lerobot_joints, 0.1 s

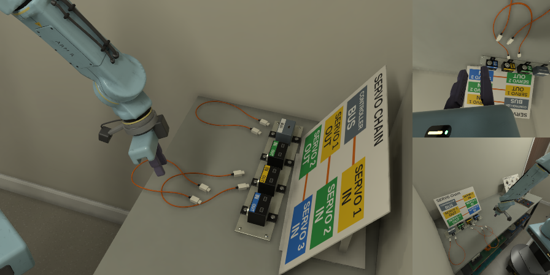R joints 6 24 -13 125 -42 24 52, 468 -184 172, 14 -35 -93, 69 70 -17, 25. Torso joints 541. Camera 96 -732 855, 49 54 -69, 74 -68 -1
{"j1.pos": 6.4, "j2.pos": 24.4, "j3.pos": -12.9, "j4.pos": 125.1, "j5.pos": -41.8, "j6.pos": 23.8, "j7.pos": 51.7, "grip.pos": 35, "t1.pos": 541.5}

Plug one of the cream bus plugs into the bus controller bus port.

{"j1.pos": -5.9, "j2.pos": 32.5, "j3.pos": -22.9, "j4.pos": 121.5, "j5.pos": -41.5, "j6.pos": 18.6, "j7.pos": 73.0, "grip.pos": 35, "t1.pos": 541.4}
